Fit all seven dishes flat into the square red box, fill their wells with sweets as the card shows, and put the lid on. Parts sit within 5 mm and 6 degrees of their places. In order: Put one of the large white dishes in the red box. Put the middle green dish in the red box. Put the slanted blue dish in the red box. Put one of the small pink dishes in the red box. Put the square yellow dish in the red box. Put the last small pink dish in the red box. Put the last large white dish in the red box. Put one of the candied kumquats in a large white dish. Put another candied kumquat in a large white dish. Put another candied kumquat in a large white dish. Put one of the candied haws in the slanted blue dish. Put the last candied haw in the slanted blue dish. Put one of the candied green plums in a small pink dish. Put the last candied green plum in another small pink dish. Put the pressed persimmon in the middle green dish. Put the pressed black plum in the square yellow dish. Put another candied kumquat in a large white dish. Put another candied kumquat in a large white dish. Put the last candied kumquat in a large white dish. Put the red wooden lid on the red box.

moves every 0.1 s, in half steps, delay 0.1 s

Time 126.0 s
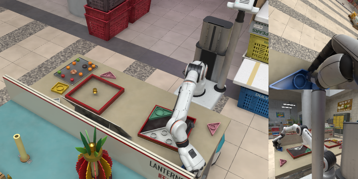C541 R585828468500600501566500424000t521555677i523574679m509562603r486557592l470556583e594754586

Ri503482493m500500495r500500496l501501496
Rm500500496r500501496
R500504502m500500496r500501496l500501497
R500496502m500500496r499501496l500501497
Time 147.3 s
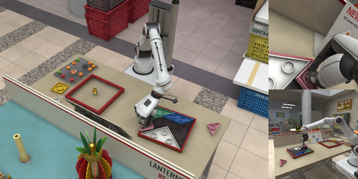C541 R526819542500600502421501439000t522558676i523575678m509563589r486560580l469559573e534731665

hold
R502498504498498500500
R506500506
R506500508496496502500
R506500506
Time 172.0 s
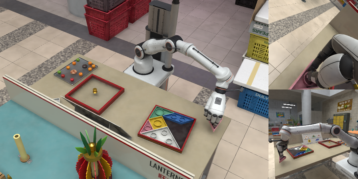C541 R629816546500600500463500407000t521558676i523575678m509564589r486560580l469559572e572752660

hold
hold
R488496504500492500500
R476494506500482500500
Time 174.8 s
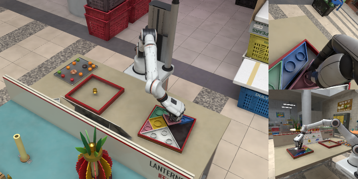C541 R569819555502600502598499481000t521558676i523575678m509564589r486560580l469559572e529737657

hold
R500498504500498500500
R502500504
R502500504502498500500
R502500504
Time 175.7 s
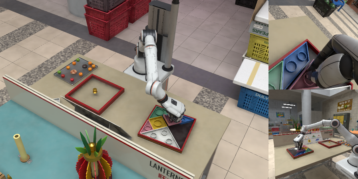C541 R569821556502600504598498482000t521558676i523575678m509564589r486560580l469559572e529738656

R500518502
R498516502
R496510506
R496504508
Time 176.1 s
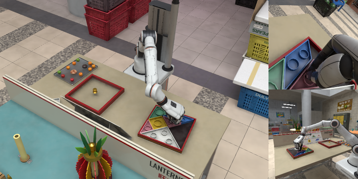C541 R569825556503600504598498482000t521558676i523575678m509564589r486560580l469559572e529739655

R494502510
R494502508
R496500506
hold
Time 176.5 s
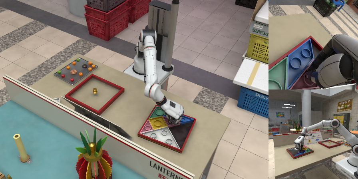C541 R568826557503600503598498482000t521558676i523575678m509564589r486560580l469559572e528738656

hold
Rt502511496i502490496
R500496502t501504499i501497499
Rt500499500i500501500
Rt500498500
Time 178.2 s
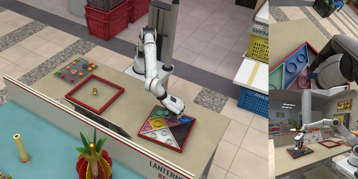C541 R568816557503600503598498482000t521554676i523579678m509563602r486558590l469555582e528736658

R498496504t501497500i500503500m500500503
R484498508500504500500t501491500i499508500r500499502
R466498513500510500500t500487500i498513500m500499501
R436498521498520500500t500484500i499517500
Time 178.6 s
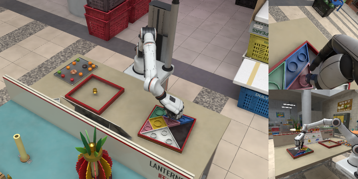C541 R566816558503600504598498480004t522548676i522584678m509563605r486557593l469555584e528736658

R412496527498526500500t500483500i499518500
R391496536500532500500t500482500i500518500
R381498538500536502500t500486500i500514500
R379498538500536502500
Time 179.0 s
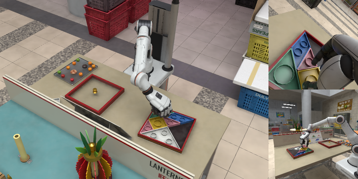C541 R546816563504600502592498460037t521526677i522607678m509562605r486557594l469555584e522728668

R377498538500536502500
R381498538500536502500
R377498538500536504500
R377498538502536504500
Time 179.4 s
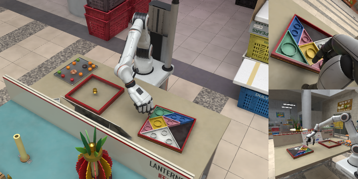C541 R519816571504600501577497436045t521521677i522612678m509562605r486557594l469555584e516722680

R377498538502536504500
R377498538500536504500
R379498538500536504500
R377498538502536504500
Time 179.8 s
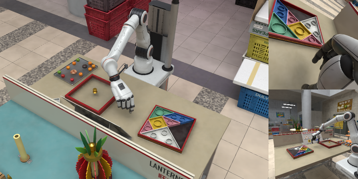C541 R492816578503600500556498417045t521521677i522612678m509562605r486557594l469555584e512719689

R377498538502536504500
R379498536500536502500
R377500536500536504500
R377500538502536504500
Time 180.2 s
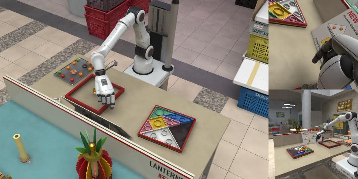C541 R465816586503600499531498405045t521521677i522612678m509562605r486557594l469555584e508719693

R381498536502534504500
R377498536502536504500
R379498536500536504500
R381500536500536504500
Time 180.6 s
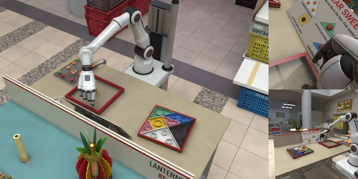C541 R438816593503600499505499400045t521521677i522612678m509562605r486557594l469555584e502720694

R379498536502536504500
R379498534502536504500
R381498534500536504500
R377498536500536504500
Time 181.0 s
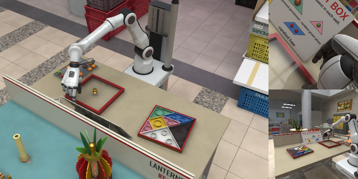C541 R412816601502600500478500403045t521521677i522612678m509562605r486557594l469555584e494723693

R379498534502536504500
R388500532502534504500
R404500527500530504500
R426498521500522506500
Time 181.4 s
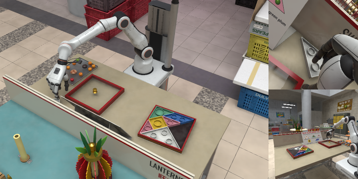C541 R387817608502600500453501412045t521521677i522612678m509562605r486557594l469555584e484728692

R454498511500514504500
R480508502
R496520500
R502518498
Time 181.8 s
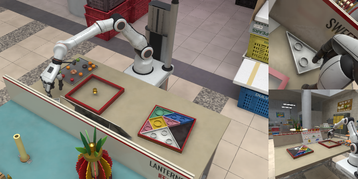C541 R378818610501600500445500416045t521521677i522612678m509562605r486557594l469555584e479732691

hold
R502498500
R502498502500500502500
hold
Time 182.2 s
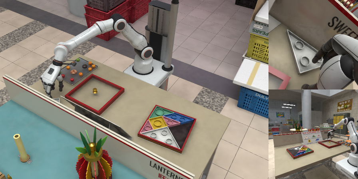C541 R378820610500600500445500416045t521521677i522612678m509562605r486557594l469555584e479732690

hold
hold
hold
R504498500
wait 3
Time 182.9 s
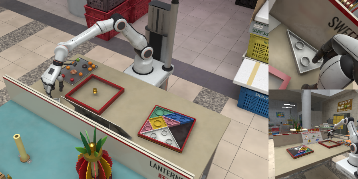C541 R378820610500600500445500416045t521521677i522612678m509562605r486557594l469555584e479732690

R510502494
R520508488
R524512486
R522512486500502500500
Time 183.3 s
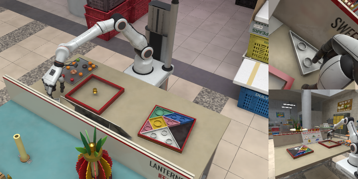C541 R380822608500600500445500416045t521521677i522612678m509562605r486557594l469555584e480731690

R514512492
R506514498
R502518502
R500516502
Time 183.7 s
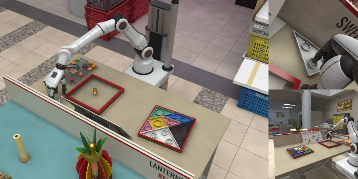C541 R383825607500600500444500417045t521521677i522612678m509562605r486557594l469555584e481731689

R500512502
R502508500
R502504500
hold
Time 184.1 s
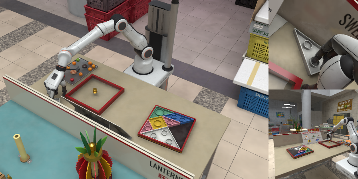C541 R382828606500600500444500417045t521521677i522612678m509562605r486557594l469555584e480732689

hold
R502498502
R502496502i499500500
R502496508
R502496516
R504498530
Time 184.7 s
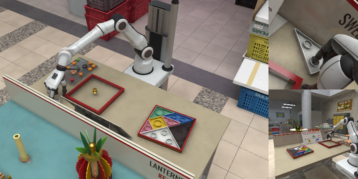C541 R383827607500600500444500417045t521521676i521612678m509562605r486557594l469555584e480731689

R507498542i501500500
R509498550
R509496552
R509498552502500500500
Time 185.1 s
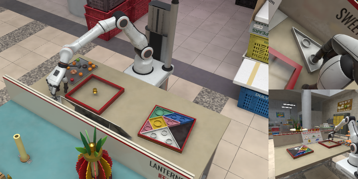C541 R384827616500600499444499417045t521521676i522612678m509562605r486557594l469555584e483728693

R509498544
R506500532
R504498522
R502498512
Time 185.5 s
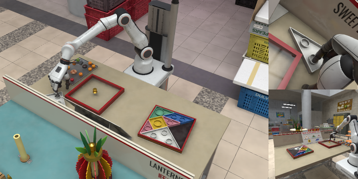C541 R385827625500600500444500417045t521521676i522612678m509562605r486557594l469555584e486726697

hold
hold
R502490500i499499500
R502480500
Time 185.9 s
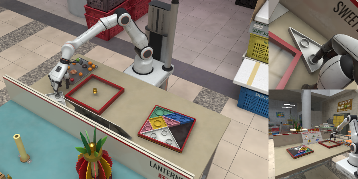C541 R385827626500600500444500417045t521521676i522612678m509562605r486557594l469555584e486725698

R502464502
R500454502
R498454498500508500500
R498468494500516500500
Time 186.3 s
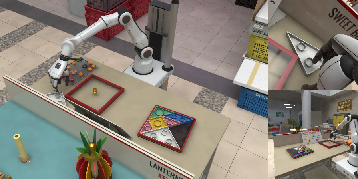C541 R385819626500600500444500417045t521521676i521612678m509562605r486557594l469555584e488724699

R496480488500528500500
R494492484500540500500
R494498480500544500500
R494498480502544502500
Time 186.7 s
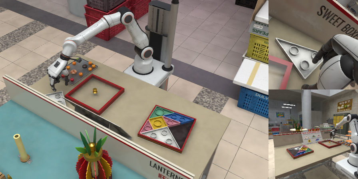C541 R383817623501600500425501433045t521521676i521612678m509562605r486557594l469555584e490723698

R492498480502544502500
R492498480500544502500
R492500480502546502500
R492500478502548502500
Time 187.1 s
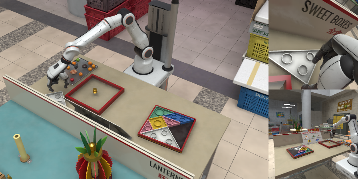C541 R381816619501600499408501462045t521521676i521612678m509562605r486557594l469555584e491724694

R488498476502556502500
R488498476502560502500
R488500474502560502500
R490502474504556502500
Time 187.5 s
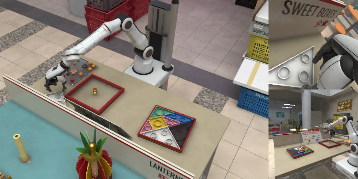C541 R379816613501600499400501504045t521521676i521612678m509562605r486557594l469555584e489728686

R490502478504552500500
R492502482502542500500
R496500488502528500500
R500506494502516500500
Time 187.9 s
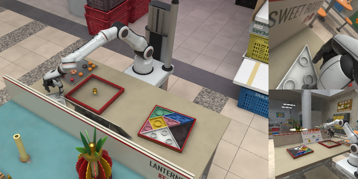C541 R376816609500600499408500539045t521521676i521612678m509562605r486557594l469555584e483738675

R502518498
R500522500
R500510502
R502500502500500500500
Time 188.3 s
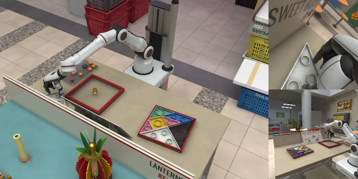C541 R376820608500600500410500543045t521521676i521612678m509562605r486557594l469555584e481741672

R502498502
hold
R498502496
R492508488
R488514482
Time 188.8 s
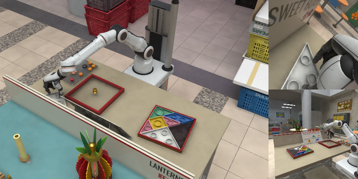C541 R376820608500600500410500543045t521521676i521612678m509562605r486557594l469555584e480741671

R488514480
R492514484
R496514494
R500516500
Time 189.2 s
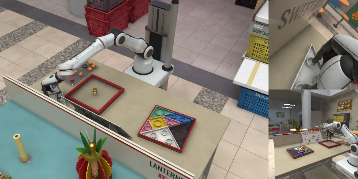C541 R373823604500600500410500543045t521521676i521612678m509562605r486557594l469555584e477747668

R502516502
R502514502
R500510502
R500506502
